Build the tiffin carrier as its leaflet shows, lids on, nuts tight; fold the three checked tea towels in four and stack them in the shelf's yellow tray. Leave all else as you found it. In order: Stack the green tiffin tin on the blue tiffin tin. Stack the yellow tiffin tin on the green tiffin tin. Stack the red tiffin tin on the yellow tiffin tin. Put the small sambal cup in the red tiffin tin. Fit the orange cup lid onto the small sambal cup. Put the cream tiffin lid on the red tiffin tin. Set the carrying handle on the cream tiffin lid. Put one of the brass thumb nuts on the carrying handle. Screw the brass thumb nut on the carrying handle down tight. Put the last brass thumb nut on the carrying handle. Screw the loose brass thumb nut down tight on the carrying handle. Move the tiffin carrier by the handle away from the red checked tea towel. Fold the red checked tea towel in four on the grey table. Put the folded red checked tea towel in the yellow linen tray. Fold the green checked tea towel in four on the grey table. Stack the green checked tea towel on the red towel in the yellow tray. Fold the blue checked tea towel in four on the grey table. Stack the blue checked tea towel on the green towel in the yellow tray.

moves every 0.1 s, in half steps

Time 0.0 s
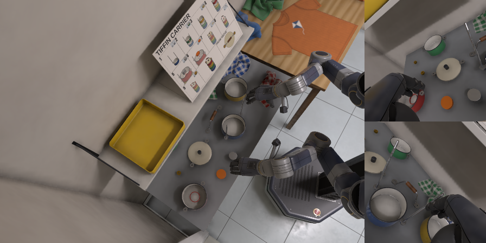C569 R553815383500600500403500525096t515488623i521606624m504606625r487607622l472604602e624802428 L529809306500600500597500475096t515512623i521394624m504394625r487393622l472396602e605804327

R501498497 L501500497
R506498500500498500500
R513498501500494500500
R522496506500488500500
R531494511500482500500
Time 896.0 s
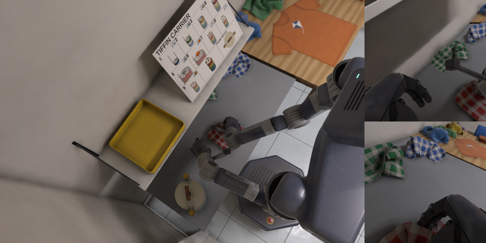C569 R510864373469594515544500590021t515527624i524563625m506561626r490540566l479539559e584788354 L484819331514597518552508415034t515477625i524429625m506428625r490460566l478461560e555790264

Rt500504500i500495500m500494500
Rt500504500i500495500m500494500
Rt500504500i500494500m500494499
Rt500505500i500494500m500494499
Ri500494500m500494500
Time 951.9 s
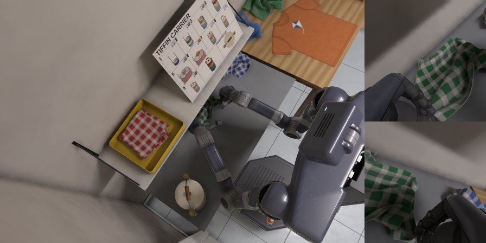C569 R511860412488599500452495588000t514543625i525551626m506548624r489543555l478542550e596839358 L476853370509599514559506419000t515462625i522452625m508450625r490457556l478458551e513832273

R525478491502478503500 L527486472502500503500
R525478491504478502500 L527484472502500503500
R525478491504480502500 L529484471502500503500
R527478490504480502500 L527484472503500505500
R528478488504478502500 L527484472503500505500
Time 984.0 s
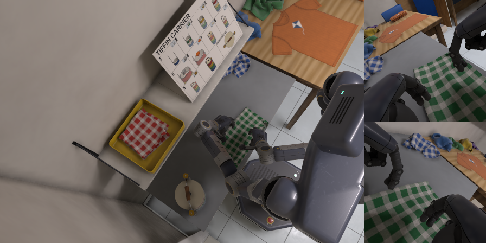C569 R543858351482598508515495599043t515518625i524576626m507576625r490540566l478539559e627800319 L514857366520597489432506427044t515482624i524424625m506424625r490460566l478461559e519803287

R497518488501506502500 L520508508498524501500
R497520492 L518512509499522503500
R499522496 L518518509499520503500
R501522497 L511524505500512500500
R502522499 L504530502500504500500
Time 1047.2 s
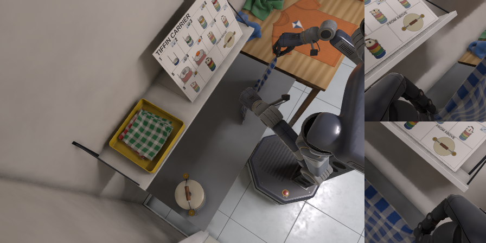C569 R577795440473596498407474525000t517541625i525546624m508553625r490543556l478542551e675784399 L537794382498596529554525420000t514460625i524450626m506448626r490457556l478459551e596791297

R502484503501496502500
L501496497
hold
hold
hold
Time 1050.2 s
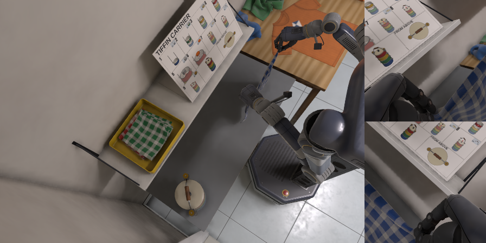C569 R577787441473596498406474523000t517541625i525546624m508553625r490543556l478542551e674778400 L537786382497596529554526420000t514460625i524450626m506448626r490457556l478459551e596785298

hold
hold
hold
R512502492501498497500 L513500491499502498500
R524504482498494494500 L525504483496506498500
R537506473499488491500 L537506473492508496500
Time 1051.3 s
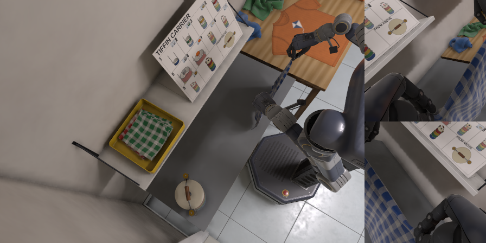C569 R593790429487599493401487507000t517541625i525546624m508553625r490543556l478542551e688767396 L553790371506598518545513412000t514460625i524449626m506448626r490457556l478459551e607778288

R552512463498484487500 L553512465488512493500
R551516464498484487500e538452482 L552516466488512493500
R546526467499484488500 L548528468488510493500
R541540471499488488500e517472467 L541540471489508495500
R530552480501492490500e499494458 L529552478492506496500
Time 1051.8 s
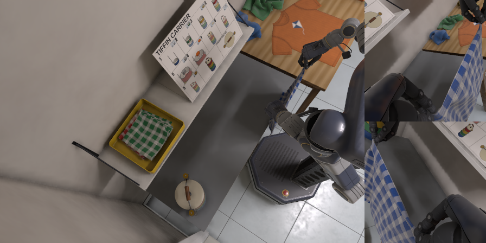C569 R607797420499600491400499492000t517541625i525546624m508553625r490543556l478542551e697756389 L567796361512599506537501407000t514460625i524449626m506448626r490457556l478459551e616768277

R517558486500494493500e495500470 L517560486493502497500
R509564492500498493500e498498487 L510564493494502499500
R505566497 L505566497496502498500
R503566498501500497500 L503566498496500498500
R504566495499500496500 L505566497
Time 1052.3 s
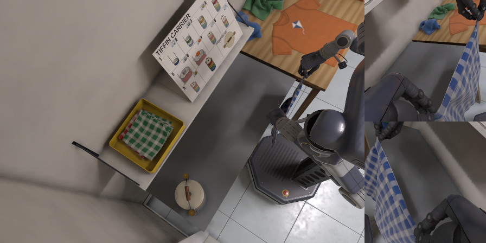C569 R610814418505600492401504490000t517541625i525547624m508553625r490543556l478542551e696756384 L571814359515599501535496406000t514460625i524449626m506448626r490457556l478459551e619764274

R504566495499500496500 L505566497497500499500
R505566497502500496500 L504566495497500499500
R503564498502500496500 L502566496497500499500
R499562498501502497500 L500564500497498499500
R487554506500504500500 L488554508
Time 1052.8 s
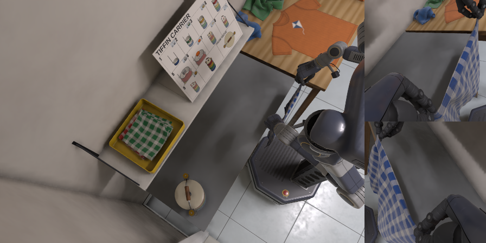C569 R612831417509599492401508490000t517541625i525547624m508553625r490543556l478542551e693760385 L572831358516599498535493407000t514460625i524449626m506448626r490457556l478459551e617766274

R478544514501506502500 L478542514500496500500
R470530520501508502500 L472530519503494501500
R467522522499508503500 L466522520504494502500
R465518523501508504500 L464518521504494502500
R468514521501508504500 L467516519504494502500
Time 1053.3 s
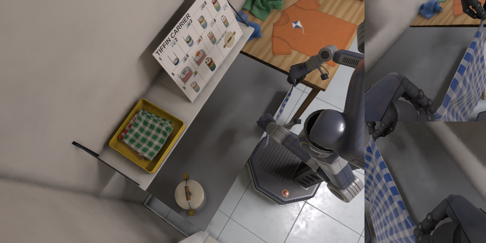C569 R604841422506599491400505497000t517541625i525546624m508553625r490543556l478542551e686768387 L564841364515599501540495408000t514460625i524449626m506448626r490457556l478459551e612772280

R482508512 L481508510
R495502503 L494502502
hold
R502498499
hold
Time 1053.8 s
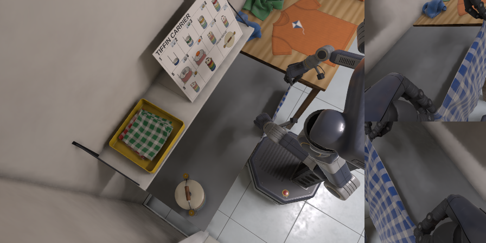C569 R601842424504600491400504499000t517541625i525546624m508553625r490543556l478542551e684770387 L561842365514599502541496409000t514460625i524449626m506448626r490457556l478459551e610774281

R492504506501502502500 L492504506502498499500
R477512515501506504500 L477510515503496501500
R467514522501508504500 L466514520504496502500
R463514524499508503500 L463514524504494502500
R462512525499506503500 L462512525504494502500
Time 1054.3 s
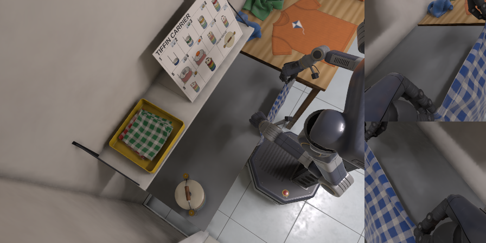C569 R596845428501600491400502504000t517541625i525546624m508553625r490543556l478542551e678775389 L556845369513599505544498410000t514460625i524449626m506448626r490457556l478459551e607778285

R462510525501506504500 L462510525504494502500
R461506524501506504500 L459506525504494502500
R460502526501506504500 L459504525504494502500
R458500528502504503500 L457500526504494502500
R457498529502504503500 L458498528504494502500
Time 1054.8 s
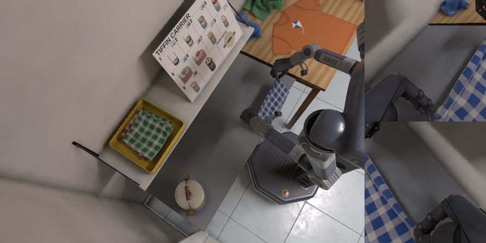C569 R583847436497600491400498509000t517541625i525546624m508553625r490543556l478542551e667781391 L543847378511599509550503413000t514460625i524449626m506448626r490457556l478459551e599783292

R457496529501504504500 L457496529504494502500
R457496529501504504500 L457496529502494503500
R457496529502504503500 L457496526502494503500
R458496528502504503500 L457496526504494502500
R458494528501504504500 L458496528504494502500
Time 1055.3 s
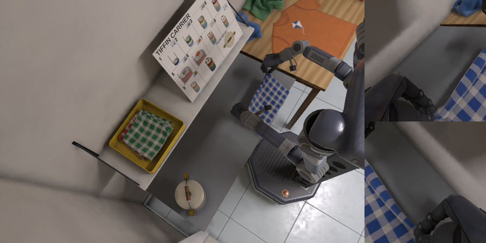C569 R571846444493599492401495513000t517541625i525546624m508553625r490543556l478542551e652787392 L531846386508599512554506416000t514460625i524449626m506448626r490457556l478459551e590786299

R458494528501504504500 L458494528504494502500
R460492526501502504500 L459492525504496502500
R462488525502502506500 L462488525505496504500
R465484523502502506500 L465484523505496504500
R468478521502502506500 L468480521506498506500
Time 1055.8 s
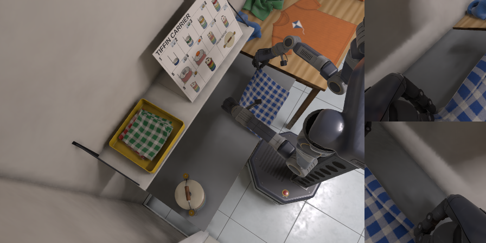C569 R561844452489599493402490515000t517541625i525546624m508553625r490543556l478542551e637788394 L521844393506599516558510419000t514460625i524449626m506448626r490457556l478459551e582788306

R473476520503502508500 L471476517508498504500
R474476519503500508500 L474474515508500504500
R477474515501500509500 L477474515506500506500
R477474515501500509500 L477474515506500506500
R478476514502500506500 L478476514505500504500
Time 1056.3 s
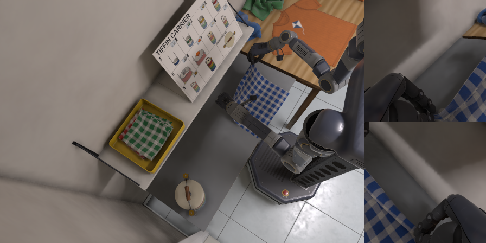C569 R552837458481598494403482516000t517541625i525546624m508553625r490543556l478542551e628788395 L512837399501597523557518420000t514460625i524449626m506448626r490457556l478459551e578789309

R482478512502500506500 L481480510505500504500
R488484508 L487484506
L496492501503500501500
hold
hold
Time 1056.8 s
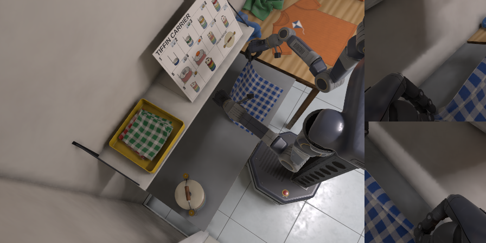C569 R549834460478598495403480516000t517541625i525546624m508552625r490543556l478542551e625788396 L509834401499597525557521421000t514460625i524449626m506448626r490457556l478459551e576789310

hold
hold
hold
R511500491499502503500 L511500491
R520502480499504503500 L519502482501502502500
R531504470501506502500 L527504472502502503500
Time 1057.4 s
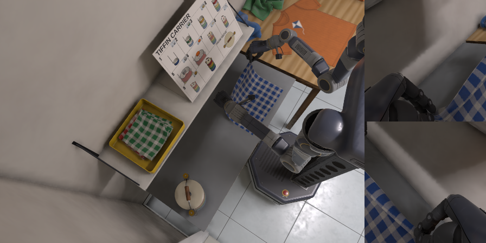C569 R551835458477597495404479517000t517541625i525546624m508552625r490543556l478542551e630788395 L511834399499597525556521420000t514460625i524449626m506448626r490457556l478459551e578789308

R536504467502506503500 L532506469504502502500
R540506466501506504500 L534506468504502502500
R537508466501506504500 L532508469504502502500
R536512467501506504500e584486504 L531514470504502502500
R534514468501506504500 L529516471504502502500
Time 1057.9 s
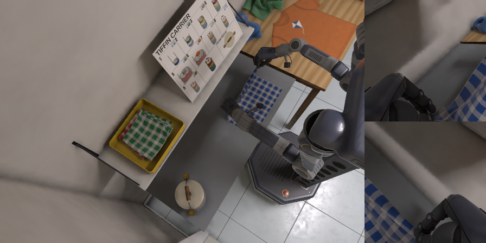C569 R560837449474597497406475522000t517541625i525546624m508552625r490543556l478542551e653787393 L519837391497596529554526420000t514460625i524449626m506448626r490457556l478459551e589787302

R533516471501506504500 L530518473
R533520471501506504500 L530520473501502502500
R533522474 L527522475504500502500
R530524476501504502500 L525524476504500502500
R527524475501504504500 L526526478
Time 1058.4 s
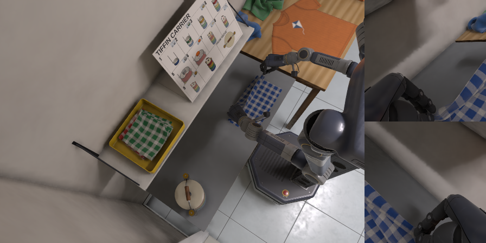C569 R569842442471596499408472527000t517541625i525546624m508552625r490543556l478542551e668781393 L526843384496595532553529421000t514460625i524449626m506448626r490457556l478459551e596785296

R528524477501504504500 L526526478503500501500e522490486
R526526478 L527524480
R526526478501504502500 L527524480502500503500
R526524478502504503500 L524526479502500503500
R526526481501504502500 L523526480503498501500
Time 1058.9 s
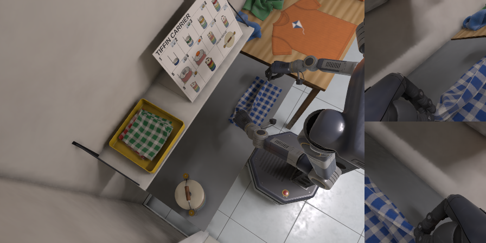C569 R576850436468595501410469530000t517541625i525546624m508552625r490543556l478542551e675777392 L533850379494594534553531421000t514460625i524449626m506448626r490457556l478459551e600782291

R523526480501504502500 L524526482503496501500
R523526480 L522524483
R522526483499502503500 L521526481500498500500
R522526483499502503500 L519526482501496502500
R522524483501504502500 L522526483501496502500
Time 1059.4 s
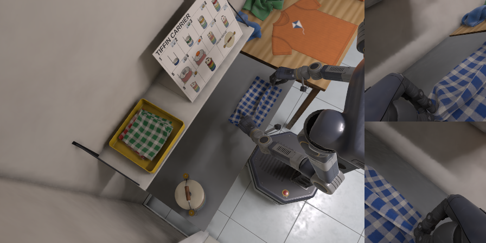C569 R582857431466594503411467533000t517541625i525546624m508552625r490543556l478542551e674777384 L539857374493594535555533423000t514460625i524449626m506448626r490457556l478459551e602780287

R522524483 L522524483
R522526483501502502500 L522524483501498502500
R522526483501504502500 L523524485503496501500
R519522485 L520522487
R516518487 L514518488501498502500
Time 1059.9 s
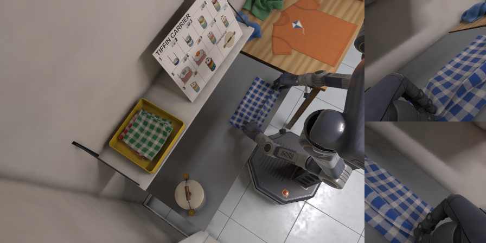C569 R587863427465594505413466535000t517541625i525546624m508552625r490543556l478542551e670776376 L544863370491593536557534426000t514460625i524449626m506448626r490457556l478459551e609779292

R509510492 L507510493
hold
hold
R500500500
R500500500500502500500
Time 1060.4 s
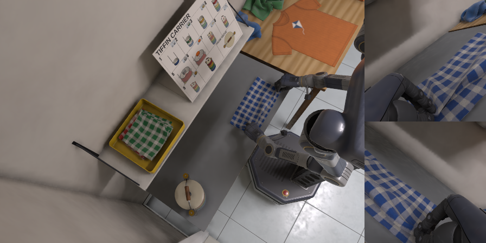C569 R588865426465594505413466535000t517541625i525546624m508552625r490543556l478542551e670777375 L546865369490593536558535426000t514460625i524449626m506448626r490457556l478459551e610778294

hold
L500500500
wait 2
R500498500499500498500 L500498500498500497500
R498496501497500495500 L498494501495500496500
R497494499498500494500 L498492501495500496500
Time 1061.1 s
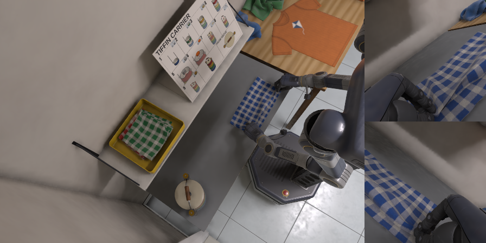C569 R588865426467594504412468536000t517541625i525546624m508552625r490543556l478542551e671776376 L545865369492594534558532425000t514460625i524449626m506448626r490457556l478459551e609779292

R497492499498500494500 L499494503495498496500
R497494499498502494500e522496526 L498494501495498496500
R497494499498502494500e523496531 L498492501495500496500
R499494498496500493500e521494532 L501494502494500494500
R497492499496500493500e521494536 L499492503495498496500
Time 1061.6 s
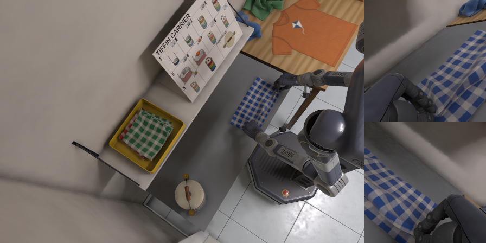C569 R588863426473596501411474538000t517541625i525546624m508552625r490543556l478542551e676775383 L546863369496596529560526424000t514460625i524449626m506448626r490457556l478459551e602779284

R497494499498502494500e524492547 L497490502496498498500e505500504
R498494501498502494500e526490562 L498492501495498496500e527500526
R502496499498502494500e529484591 L500494500494498494500
R499494498497500495500e522478624 L501496502495500496500
R497494502497500495500e506476625 L501496502495500496500
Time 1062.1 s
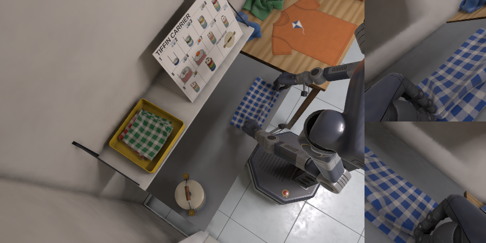C569 R588862426479598499410481539000t517541625i525546624m508552625r490543556l478542551e683771405 L545861370498597524562520424000t514460625i524449626m506448626r490457556l478459551e607779288

R493492500499500496500e493480603 L498494501495500496500
R493494497498500494500 L497494499495500496500
R496494498498502494500 L499494498497500495500
R499494498498502494500 L499492498497498495500
R498492497498500494500 L500492500495498496500
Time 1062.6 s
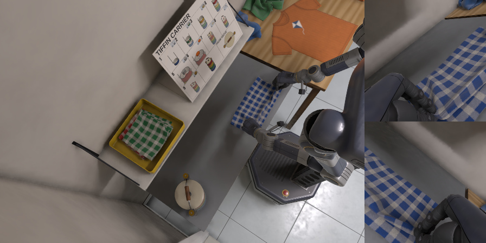C569 R587860426484599497410486541000t517541625i525546624m508552625r490543556l478542551e681767426 L545860370502598520563514424000t514460625i524449626m506448626r490457556l478459551e611779295

R499494498498500494500 L500494500494500494500
R499496498498500494500 L498494501495500496500
R499496498498500494500 L498496501495498496500
R499496498498500494500 L501498497495498496500
R499498498497502495500 L501498497496500498500
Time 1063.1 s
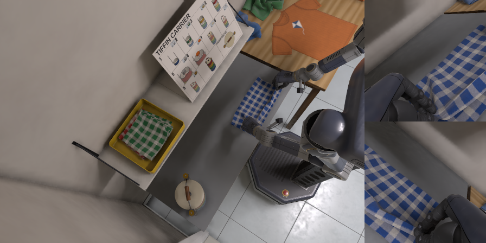C569 R587859426489599496409492541000t517541625i525546624m508552625r490543556l478542551e677764435 L545859370506599515564508424000t514460625i524449626m506448626r490457556l478459551e613778299

R499500496498502497500 L502498499498500497500
R501500497498500497500 L499500498498498497500
R501498497498500497500 L501500497496498498500
R499498498499502496500 L502500499496500498500
R501500497499502496500 L502500499498500497500
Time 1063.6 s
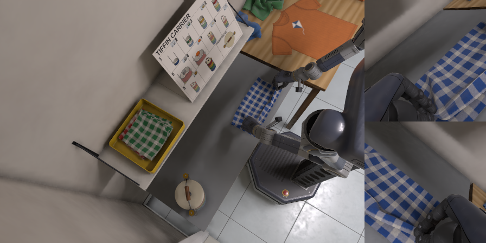C569 R586859426493600493409497542000t517541625i525546624m508552625r490543556l478542551e674763439 L545859370508599512565504424000t514460625i524449626m506448626r490457556l478459551e613779302

R501500497499500496500 L501500497498500497500
R501500497498500497500 L501498497496500498500
R501500497498500497500 L500498500496498498500
R501500497498500494500 L502500499497498495500
hold
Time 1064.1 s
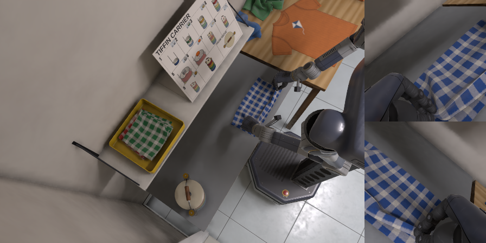C569 R587859425498600491409501542000t517541625i525546624m508552625r490543556l478542551e670762443 L545859370511599508566499424000t514460625i524449626m506448626r490457556l478459551e613779304

R499498498498502497500 L501500497498500497500
R501498497498502497500 L501500497496500498500
R501500497498500497500 L502500499496500498500
R501500497499500496500 L502500499496498498500
R501500497499502496500 L501500497496498498500
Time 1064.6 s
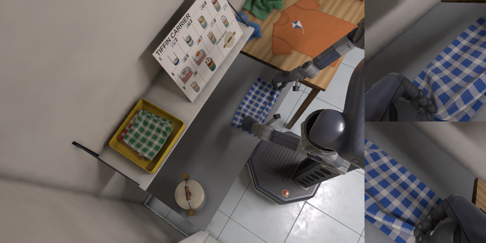C569 R587860425501599490410505543000t517541625i525546624m508552625r490543556l478542551e668761446 L545859370514599505566495425000t514460625i524449626m506448626r490457556l478459551e613779305

R501498497498502497500 L501500497498500497500
R501498497497500495500 L501500497498500497500
R501500497e478490522 L502500499498500497500
R501500497499500496500e463484531 L502500499496498498500
Re465484530 L502500499496498498500
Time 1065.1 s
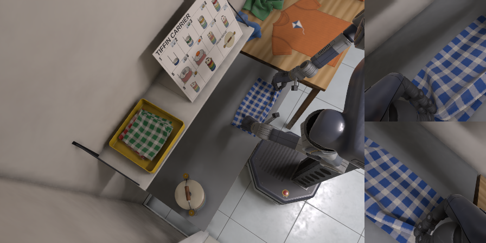C569 R587860425505599488411510544000t517541625i525546624m508552625r490543556l478542551e662759451 L546859370516599502566491426000t514460625i524449626m506448626r490457556l478459551e612780306

L502500496499500498500
L501498497
hold
hold
hold
